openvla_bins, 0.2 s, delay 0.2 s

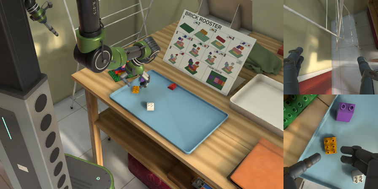R -31 -39 1427, 2 75 66, 100 4 -7, 41, tips 0 -30 129, 12 29 130, -12 28 130. L -491 -379 1545, 12 13 98, 56 81 -18, 126, tips 0 75 145, 12 -74 147, -12 -74 147. Base. Camera 951, 4 -75 -66

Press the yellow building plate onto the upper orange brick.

128 136 135 128 128 128 86 128 128 128 128 128 128 128 128 128 128 128 128 128 128 128 255 128 128 128 128 128 128 128 128 128 128 128 128
